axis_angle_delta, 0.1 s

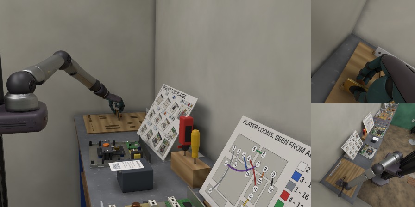R 566 588 859, 18 17 -97, 98 -1 18, 17, tips 15 28 124, 24 60 125, 6 60 125, -10 41 57, -21 41 52. Base. Camera 216 -1545 1368, 27 94 -21, 96 -27 1

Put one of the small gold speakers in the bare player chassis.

position: -0.1 -0.1 2.3; gripper: 0.3; thumb: 0.1 1.7 -0.5; index: -0.1 -0.7 -0.3; middle: 0.0 -0.7 -0.3; ring: -0.1 0.1 -0.1; little: 0.0 0.0 0.0
